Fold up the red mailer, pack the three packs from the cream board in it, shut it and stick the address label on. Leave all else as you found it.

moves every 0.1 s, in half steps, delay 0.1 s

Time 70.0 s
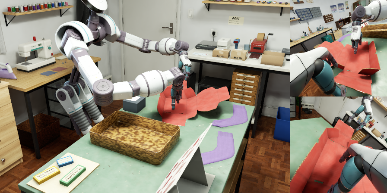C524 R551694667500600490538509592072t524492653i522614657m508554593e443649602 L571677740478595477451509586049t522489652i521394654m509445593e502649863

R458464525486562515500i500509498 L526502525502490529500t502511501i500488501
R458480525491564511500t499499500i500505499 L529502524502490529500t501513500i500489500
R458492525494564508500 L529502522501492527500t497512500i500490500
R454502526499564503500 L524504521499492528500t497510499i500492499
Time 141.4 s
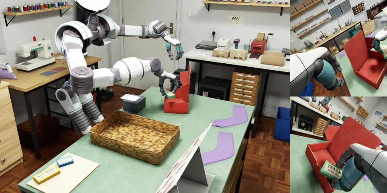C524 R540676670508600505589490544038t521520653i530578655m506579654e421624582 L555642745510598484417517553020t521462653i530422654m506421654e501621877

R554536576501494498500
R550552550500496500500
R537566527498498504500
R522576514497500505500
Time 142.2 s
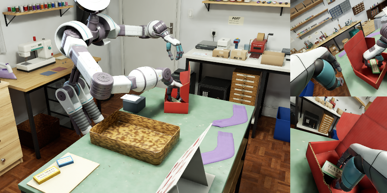C524 R553700686502600502588497548038t521520653i530578655m506579654e443637596 L555642745510598484417517553020t521462653i530422654m506421654e501621877

R498522499
hold
hold
hold
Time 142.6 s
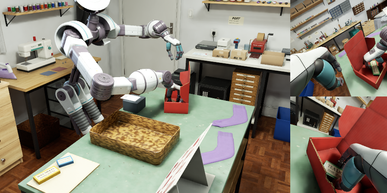C524 R553704686502600502588497548038t521520653i530579655m506579654e443639597 L555642745510598484417517553020t521462653i530422654m506421654e501621877

R500500500t503520497i499487496m501494498
hold
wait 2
Rt502517498i500489497m500495499
R500502500t501507500i500495499m500498500
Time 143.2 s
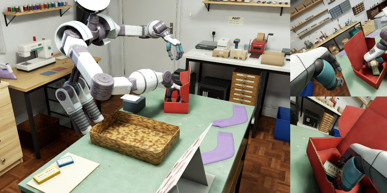C524 R553704686502600502588497548038t521520653i530579655m506579654e443639597 L555642745510598484417517553020t521462653i530422654m506421654e501621877

Rt500499500i500501500m500500499
R500504500m500500499
Rt500499500m500501500
Rt500499500i500501500m500501500
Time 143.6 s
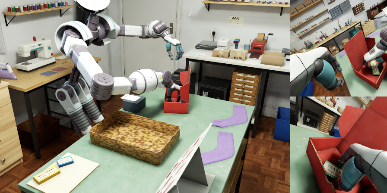C524 R553704686502600502588497548041t521519654i530580655m506581654e443639597 L555642745510598483417517553020t521462653i530422654m506421654e501621877

Rt500498500i500502500m500502500
Rt500494500i500507500m500508500
Rt500492500i500515499m500514500
Rt500488499i500516499m500515500
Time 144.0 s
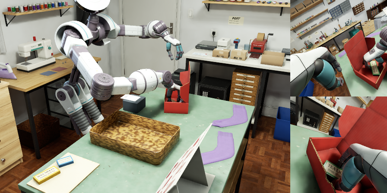C524 R553704686502600502588497548045t521518653i530584655m506584654e443639597 L555642745510598484417517553020t521462653i530422654m506421654e501621877

R498504499500500500500t500486499i500514500m500513500
Rt501484499i500511500m500511500
Rt501483499i500510500m500511500
Rt501485499i500509500m500509500
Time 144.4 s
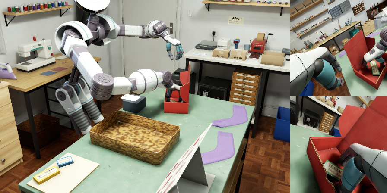C524 R553704686502600502588498548078t521504653i530603655m506602655e443639597 L555642745510598484417517553020t521462653i530422654m506421654e501621877

Rt500491499m500506500
Rt499504501m500504500
R500496500t499510501m500503500
R499470497506498489500t500510501m500501500
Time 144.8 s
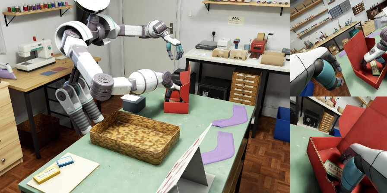C524 R553704686502600502588497548100t522491652i530611655m506611654e443639597 L555642745510598484417517553020t521462653i530422654m506421654e501621877

R497436496512494479500t500507501
R492416493514494475500m500499500
R490412492513498477500t500503500e456480471
R483418489510502482500t500503500e456476471
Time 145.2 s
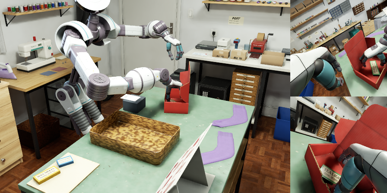C524 R553693686513599508585484550090t522502653i530612655m506612655e437638593 L555642745510598483417517553020t521462653i530422654m506421654e501621877

R473424483506504489500t500502500e456472471
R449440468502508501500e448468467
R428450449497512510500
R422468422494514515500
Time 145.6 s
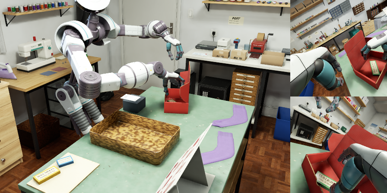C524 R547677682522597512585475546087t522504653i530612655m506612655e427632587 L555642745510598483417517553020t521462653i530422654m506421654e500621877

R433480399493514517500
R445494380493512517500
R451500373494512515500e417454472
R446500374497514514500e411454476
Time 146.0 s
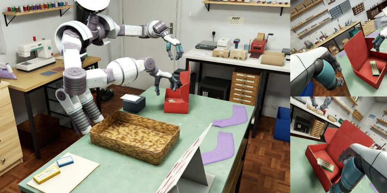C524 R533673662513599506591486538087t522505653i530612655m506612655e411624579 L555642745510598483417518553020t521462653i530422654m506421654e501621877

R440496378498518512500e406456480
R427496384497522510500
R418496388498524508500
R414494391499526506500
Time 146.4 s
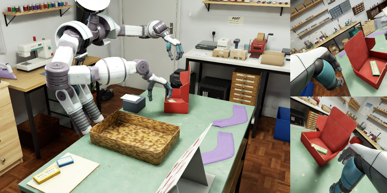C524 R520672637506600503596494527087t522505653i530612655m506612655e390615575 L555642745510598483417517553020t521462653i530422654m506421654e501621877

R416494392499528506500
R416494392499528506500
R415496394499526506500
R412496394497524505500
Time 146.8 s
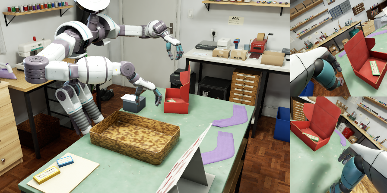C524 R502671614502600501600498508087t522505653i530612655m506612655e366606575 L555642745510598483417517553020t521462653i530422654m506421654e501621877

R409498395498524504500
R407498396499524502500
R406500398499522502500e408458534
R405502399501522503500e416462536
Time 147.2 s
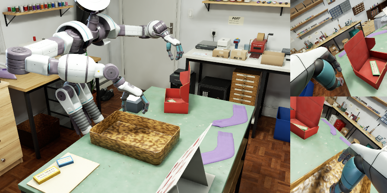C524 R484671591500600500599500490087t522505653i530612655m506612655e345596580 L555642745510598483417517553020t521462653i530422654m506421654e501621877

R406502398500522500500e424464538
R405504399499522502500e429464538
R405504399499522502500e436468538
R405502399500522500500e443468537
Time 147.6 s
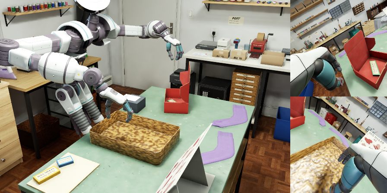C524 R464671570500600501597500474087t522505653i530612655m506612655e328588588 L555642745510598483417517553020t521462653i530422654m506421654e501621877

R403502398500522500500e451472535
R403504398499522502500e458478531
R405504399499522502500e465486526
R403512403497520501500
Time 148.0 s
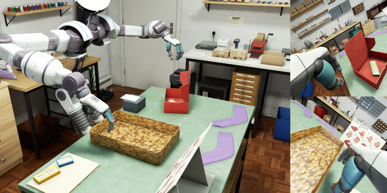C524 R444671549500600501591500460087t522505653i530612655m506612655e318582595 L555642745510598483417517553020t521462653i530422654m506421654e501621877

R402516405498518499500
R398524407498518499500
R397526409498518499500e477506517
R398528412497516501500e482514513
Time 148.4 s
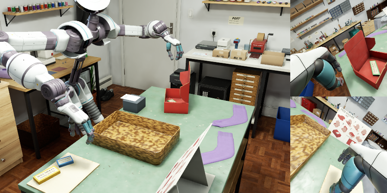C524 R424675528501600501585500447087t522505653i530612655m506612655e312580599 L555642745510598483417517553020t521462653i530422654m506421654e501621877

R401528411498516499500e486518508
R407534419498516499500e492520502
R418542430497514501500e496524498
R435554444497510501500
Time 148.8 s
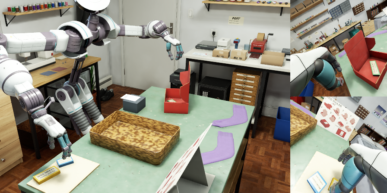C524 R403681510502600500578499438087t522505653i530612655m506612655e309585601 L555642745510598483417517553020t521462653i530422654m506421654e501621877

R451562457497508501500
R473544474
R490520490
hold
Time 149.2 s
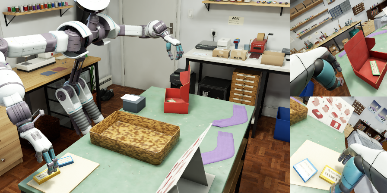C524 R393692500502600499575498433087t522505653i530612655m506612655e310590599 L555642745510598484417517553020t521462653i530422654m506421654e501621877

hold
hold
hold
R500522500t500502500i500498500m500497500
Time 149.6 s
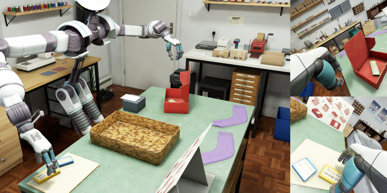C524 R392692500501600499575498433087t522505653i530612655m506612655e310590599 L555642745510598483417517553020t521462653i530422654m506421654e501621877

R500540500t500504500i500496500m500495500
R502542501i500496500m500495500
R501532498t500504500i500496500m500495500
R500526500t500504500i500496500m500495500
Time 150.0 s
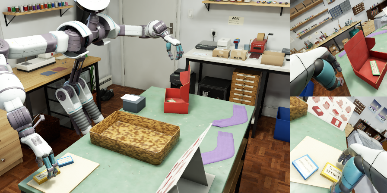C524 R392698500501600499575498433080t522508653i530608655m506607655e311592598 L555642745510598484417517553020t521462653i530422654m506421654e501621877

R500520500i500495500m500495500
R499512502t500504500i500495500m500495500
Rt500504500i500495500m500495500
R500500500t500504500i500495500m500495500
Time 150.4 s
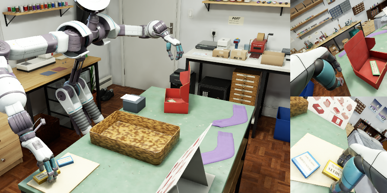C524 R392703500501600499575498433070t522512653i530602655m506601655e313594597 L555642745510598484417517553020t521462653i530422654m506421654e501621877

Rt500504500i500495500m500495500
Rt500504500i500495500m500495500
Rt500504500i500495500m500495500
Rt500504500i500495500m500495500
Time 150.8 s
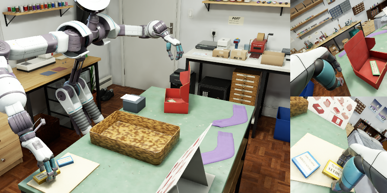C524 R392703500501600499575498433058t522517653i530596655m506595655e313594597 L555642745510598484417517553020t521462653i530422654m506421654e501621877

Rt499504500i500495500m500495500
Rt499505500i500495500m500499500
Rt499500500i500494500
Rt500503499i500498499m500498499
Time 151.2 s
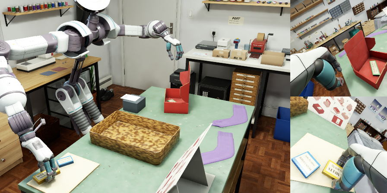C524 R393703500501600499575498433050t521520654i530591655m506590655e313594597 L555642745510598484417517553020t521462653i530422654m506421654e501621877

Rt501510499i500495499m500496499
Rt502517497i500492498m500494498
Rt502518497i500490498
R500494500i500489498m500493499
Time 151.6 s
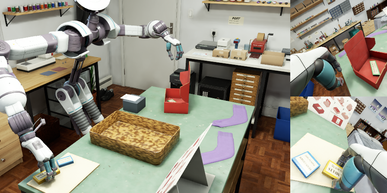C524 R392703500501600499575498433047t521522653i530589655m506590654e313594597 L555642745510598484417517553020t521462653i530422654m506421654e501621877

R504462502
R510426508
R529404525500496500500t500517497m500493498
R552404547500492500500
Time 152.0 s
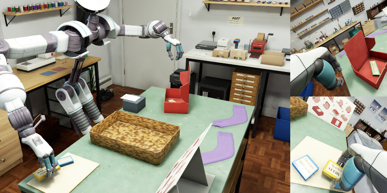C524 R393695501501600499575498433047t522522653i530589655m506589655e311590598 L555642745510598484417517553020t521462653i530422654m506421654e501621877

R577424568502488501500
R596448583504484502500e504474502
R606466590504482502500e509484496
R607470591502484501500e514488492
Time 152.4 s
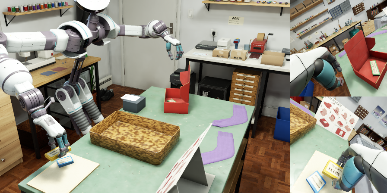C524 R407679514500600499580499440047t522522653i530589655m506589655e309582601 L555642745510598484417517553020t521462653i530422654m506421654e501621877

R606472593503484499500
R605474595503482499500
R603480598502480501500
R604486601502478501500e530514475
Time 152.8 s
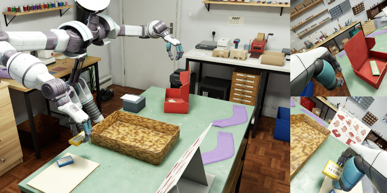C524 R429673533500600500586500450047t522522653i530589655m506589655e313580598 L555642745510598484417517553020t521462653i530422654m506421654e501621877

R601492602503478499500e533522473
R601496603503478499500e541526468
R599498602503478499500e549526465
R601498603501478498500e557530463
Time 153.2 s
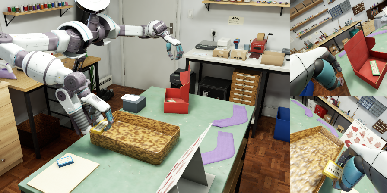C524 R450671555499600500593501464047t522522653i530589655m506589655e321583593 L555642745510598484417517553020t521462653i530422654m506421654e501621877

R600500605500476500500e565536461
R600496605501476498500e570540461
R600496605501478498500
R598500604501478498500
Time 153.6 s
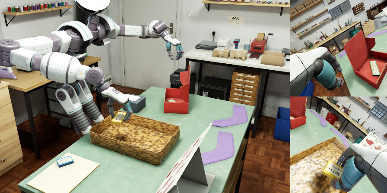C524 R471671577499600500598501480047t522522653i530589655m506589655e334590585 L555642745510598484417517553020t521462653i530422654m506421654e501621877

R597500606501476498500
R597500606501476498500
R593502609502474496500
R591504612502472496500
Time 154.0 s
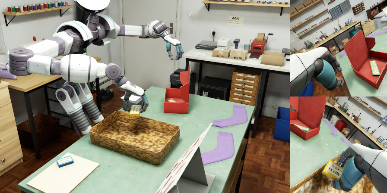C524 R491671599500600500600500496047t522522653i530589655m506589655e353600577 L555642745510598484417517553020t521462653i530422654m506421654e501620877

R589504611500472496500
R589504611501472494500e617544491
R587506612501474494500
R587506612501474494500
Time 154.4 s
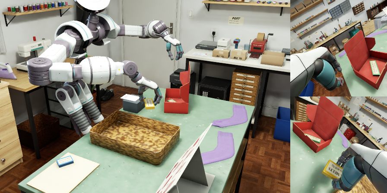C524 R510672623502600501599497516047t522522653i530589655m506589655e376611574 L555642745510598484417517553020t521462653i530422654m506421654e501621877

R584506613501474494500
R581508613502476492500e616538518
R574510614501480494500e613534523
R568510617503484495500e610534529
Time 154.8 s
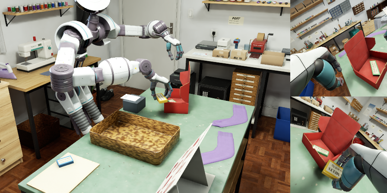C524 R527673646506600503594493534047t522522653i530589655m506589655e401619576 L555642745510598484417517553020t521462653i530422654m506421654e501621877

R563512617503486495500e604538535
R561514613503486495500e601536540
R560522599501490494500e592536544
R558536582502492496500e581538544
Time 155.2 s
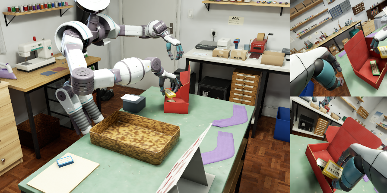C524 R541676671508600505589490544047t522522653i530589655m506589655e424627584 L555642745510598484417517553020t521462653i530422654m506421654e501621877

R549552557500496500500e565534540
R539568533498498504500e550530534
R524578515496500507500
R511576504495500509500
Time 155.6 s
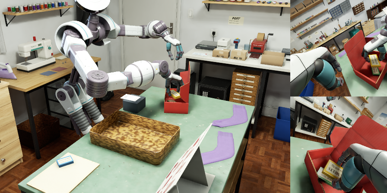C524 R551686684507600505587491548047t522522653i530589655m506589655e439634592 L555642745510598484417517553020t521462653i530422654m506421654e501621877

R502562501494500506500
R498544499496500503500
R498522499
hold
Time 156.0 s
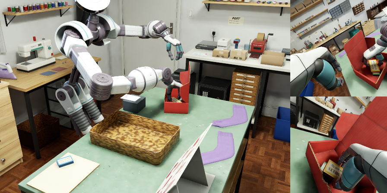C524 R553699685502600502588497548047t522522653i530589655m506589655e442639596 L555642745510598484417517553020t521462653i530422654m506421654e501621877

hold
hold
R500500500
hold
hold
